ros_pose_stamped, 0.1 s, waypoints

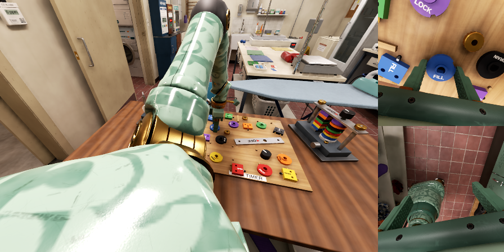R 444 -281 175, 0 0 -100, 0 -100 0, 110. L 296 633 23, 0 -1 -100, -22 -98 1, 51. Base. Head 83 38. Camera 97 86 475, 9 78 -62, 99 -12 0
right_pose: {position: {x: 0.4444, y: -0.2810, z: 0.1747}, orientation: {x: 1.000, y: 0.000, z: 0.000, w: 0.000}}
right_gripper: {position: 0.1100}
left_pose: {position: {x: 0.2961, y: 0.6332, z: 0.0228}, orientation: {x: 0.994, y: -0.110, z: -0.002, w: 0.004}}
left_gripper: {position: 0.0509}
base: {forward: 0.0000, left: 0.0000, turn_left: 0.000}
head: {pan: 1.452, tilt: 0.670}

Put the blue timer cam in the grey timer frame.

right_pose: {position: {x: 0.4445, y: -0.2810, z: 0.1741}, orientation: {x: 1.000, y: 0.000, z: 0.000, w: 0.000}}
left_pose: {position: {x: 0.2921, y: 0.6349, z: 0.0512}, orientation: {x: 0.994, y: -0.112, z: -0.001, w: 0.003}}
left_gripper: {position: 0.0474}
base: {forward: 0.0000, left: -0.0001, turn_left: 0.001}
head: {pan: 1.435, tilt: 0.672}
